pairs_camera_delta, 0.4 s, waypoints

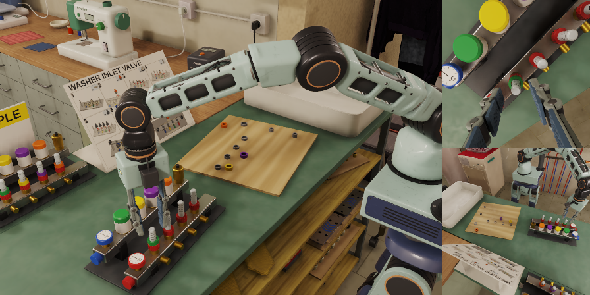R -158 166 948, 2 85 52, 88 -26 39, 42. Base. Camera 765, -1 -85 -52

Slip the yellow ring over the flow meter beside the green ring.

position x=+29 y=-59 z=+38 rotation rx=+0.0 ry=-3.6 rz=-2.0 | base forward=+0 left=+0 turn_left=+0.0
